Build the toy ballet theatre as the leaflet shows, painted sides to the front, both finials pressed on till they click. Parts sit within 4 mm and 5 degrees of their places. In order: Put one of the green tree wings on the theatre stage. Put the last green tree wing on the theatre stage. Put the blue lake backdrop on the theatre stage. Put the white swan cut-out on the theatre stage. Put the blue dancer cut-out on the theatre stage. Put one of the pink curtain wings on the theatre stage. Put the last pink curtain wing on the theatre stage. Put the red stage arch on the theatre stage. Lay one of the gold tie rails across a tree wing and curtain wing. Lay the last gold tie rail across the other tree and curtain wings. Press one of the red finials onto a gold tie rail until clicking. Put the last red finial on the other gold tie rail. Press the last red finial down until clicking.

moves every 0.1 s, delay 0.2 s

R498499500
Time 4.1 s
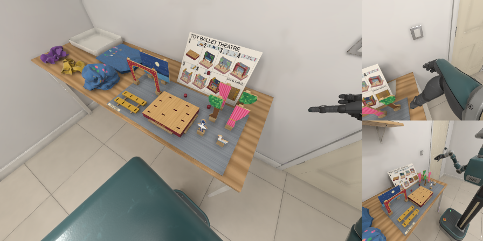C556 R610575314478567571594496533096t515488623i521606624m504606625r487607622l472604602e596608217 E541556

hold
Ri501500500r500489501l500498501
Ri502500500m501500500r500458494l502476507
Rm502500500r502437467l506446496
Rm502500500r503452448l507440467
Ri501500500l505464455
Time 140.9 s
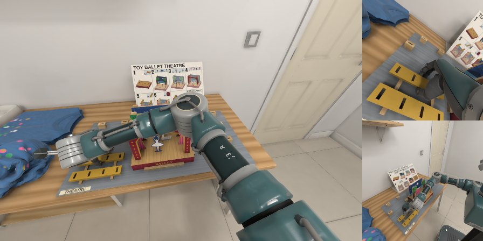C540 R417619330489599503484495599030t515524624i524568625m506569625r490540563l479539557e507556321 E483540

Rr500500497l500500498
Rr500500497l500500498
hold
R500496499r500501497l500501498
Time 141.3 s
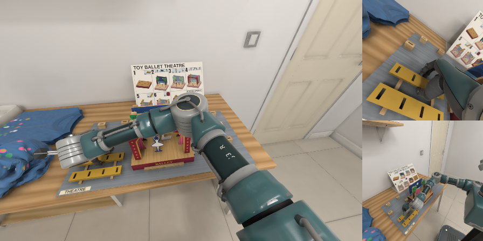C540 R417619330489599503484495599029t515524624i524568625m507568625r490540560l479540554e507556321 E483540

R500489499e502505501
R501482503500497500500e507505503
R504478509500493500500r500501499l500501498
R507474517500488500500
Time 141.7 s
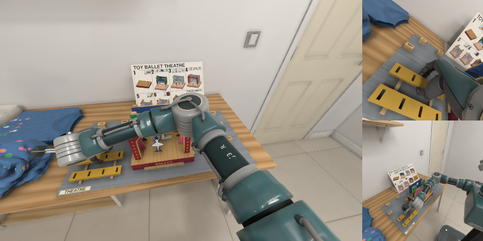C540 R417615331489599503483495598029t515524624i524568625m507568625r490541557l478541552e508556321 E483540

R508473522500484500500
R509474525500481500500t502515497r499501499
R509474526500481500500
R509474526500481500500
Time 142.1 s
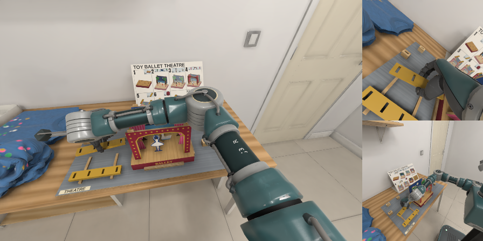C540 R421602341489599500458495591029t515524624i524568625m507568625r490542556l478541551e519552324 E483540

R509475525500481500500
R509476523500481500500e519493502
R510476521500481500500
R511475517501481500500
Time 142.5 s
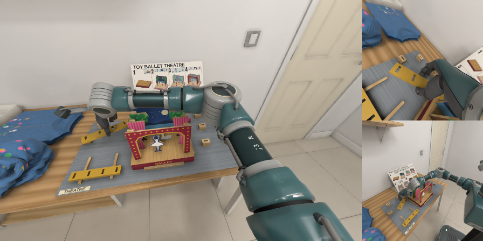C540 R425592352489599496435496575029t515524624i524568625m507568625r490543556l478541551e528549326 E483540

R513476512501480500500
R515476507500480500500
R517476502500481500500
R519476497500481500500
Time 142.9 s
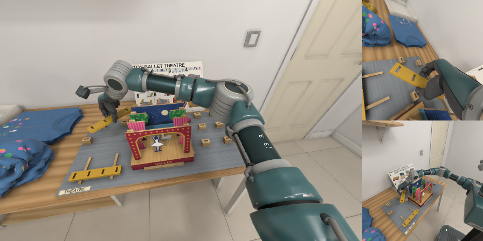C540 R430583357490599494418495557029t515524624i524568625m507568625r490543556l478541551e534549326 E483540

R520475493500481500500
R522475490500481500500
R523476487500480499500
R523477486500480499500
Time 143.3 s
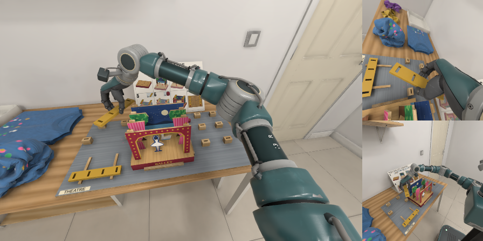C540 R439572355492599492405495532029t515524624i524568625m507568625r490543556l478541551e540548326 E483540

R522477485500481500500e510496499
R522481486500482500500e509495499
R521488486500483499500
R518499489500485499500
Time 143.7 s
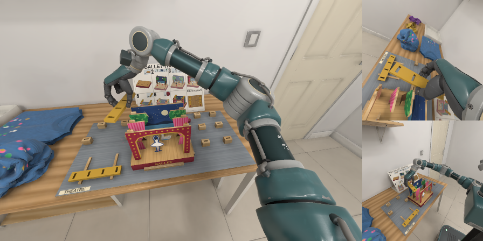C540 R450562348495599491400495500029t515524624i524568625m507568625r490543556l478541551e545547326 E483540

R513510491500488500500
R508517494499493500500
R504517496499497499500
R501512497500499499500
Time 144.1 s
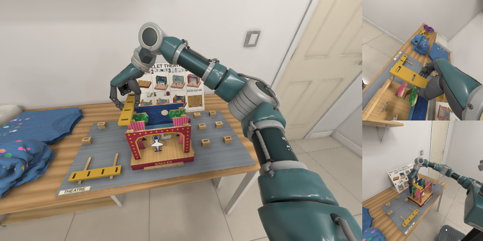C540 R455566346497599490401495486029t515524624i524568625m507568625r490543556l478541551e549551326 E483540

R499505498
hold
hold
hold
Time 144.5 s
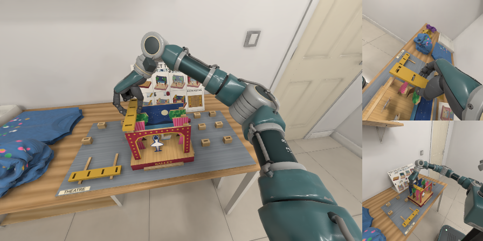C540 R456569345497599490401496485029t515524624i524568625m507568625r490543556l478541551e549552326 E483540

hold
R499500499
R498500499500499499500
R497501499
R498503499
R500504499
R500504499t501515496i500493499m499494498
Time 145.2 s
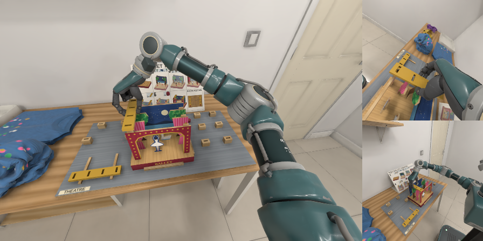C540 R455570345498599490401497484029t515524624i524568625m507568625r490543556l478541551e548552326 E483540

R499504499
R499505498
R499505498
R500504499
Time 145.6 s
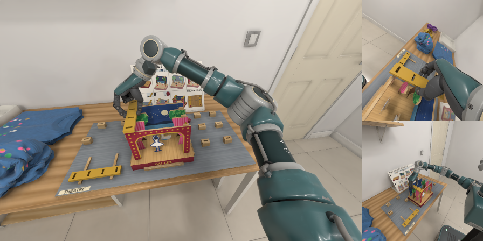C540 R455572345498599490401497484029t515524624i525568626m506569625r490543556l478541551e549554326 E483540

R500504499
R499504498
R499503498
hold
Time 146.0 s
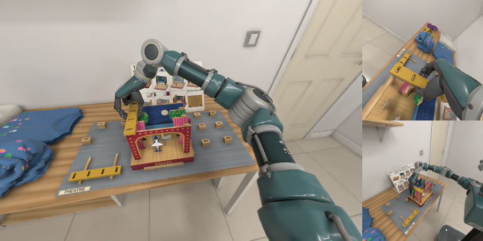C540 R455574345498599490401497484029t515524624i525568626m506569625r490543556l478541551e549555326 E483540

hold
R499500499
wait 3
Rt500507499i499496499m500497499
Rt500501500i500499500m500499500
Rt500499500i500501500m500501500
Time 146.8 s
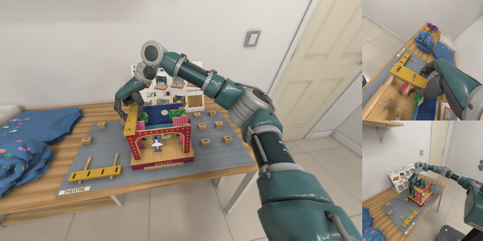C540 R455574345498599490401497484030t515524624i524568626m506569625r490543556l478541551e549555326 E483540

Rt500499500i500502500m500502500
Rt500499500i500503500m500503500
Rt500498500i500503500m500503500
Rt500496500i500506500m500504500r500500503l500499503
Ri500504500r500499504
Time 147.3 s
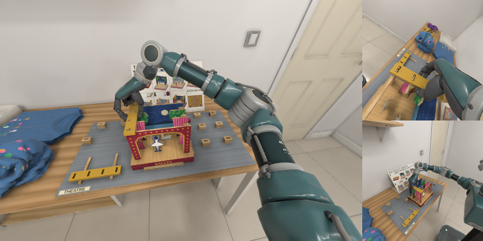C540 R455574345498599490401497484036t515521624i524572626m506572625r490543556l478541551e549555326 E483540

Rt500498500i499502500m500502500r500498507l501498506
Rl501499504
R500495499r500501503l500500503
R500485499r500500502l500500502
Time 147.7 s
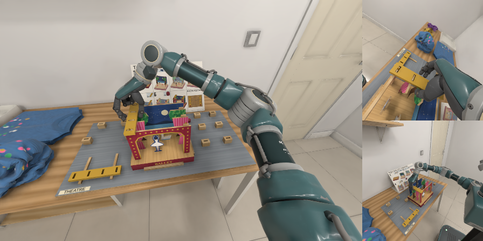C540 R455574345498599490401497484042t515518624i524575626m506575625r490541563l478539556e549555326 E483540

R496479498501502499500r500500502e496486499
R490480496501505499500l501500501e494484499
R483487495502509499500r500499501l501500501
R475497495502513499500
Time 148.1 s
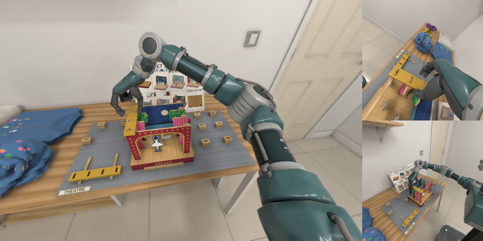C540 R454568345499600490401498488042t515518624i524575626m506575625r490541565l478539558e547550326 E483540

R469505494502516499500t500497500i500503500m500503500
R467512492503518499500
R466515492503519499500t500498500
R466516492503519499500m500501500e480490498
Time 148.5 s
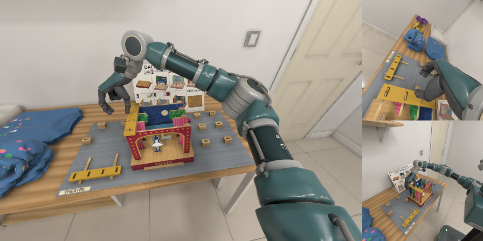C540 R440570343499600494401500514047t515516624i524578626m506578625r490540566l479539559e541547326 E483540

R466517492503519499500e477489497
R468517492503519499500e473492497
R470517491502519499500
R474517489502519499500
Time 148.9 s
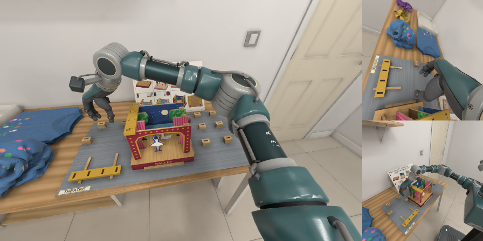C540 R428576341500600498407500538048t515515624i524578626m506578625r490540566l479539559e531542325 E483540

R479517487503519498500
R484517485503519498500
R488517484503519499500
R492517483503519499500
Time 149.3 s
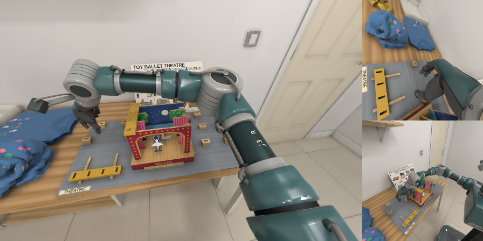C540 R418585335502600501424501565048t515515624i524578626m506578625r490540566l479539559e520540323 E483540

R496517481502519498500
R500517480502519498500
R502517479503519499500
R503517478503519499500e480506494
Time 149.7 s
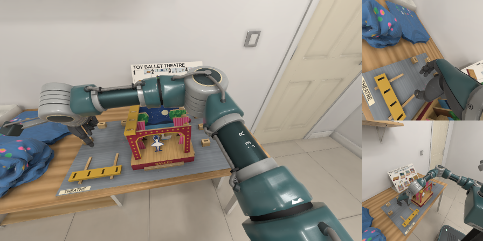C540 R417591329504600503442500581048t515515624i524578626m506578625r490540566l479539559e512539320 E483540

R503518478502519498500e477519495
R502520479502519498500e476527495
R502522480502518498500e476525493
R503523482502515498500e479517492
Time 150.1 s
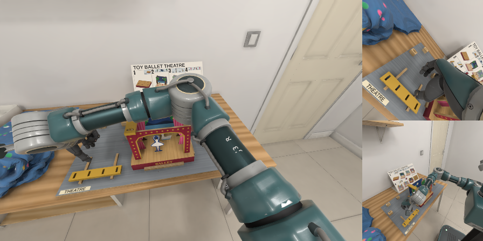C540 R418601319508600505470497595048t515515624i524578626m506578625r490540566l479539559e503546318 E483540

R502522487502511499500e486513494
R501518492501507500500e492515497
R501512496e496514499
hold
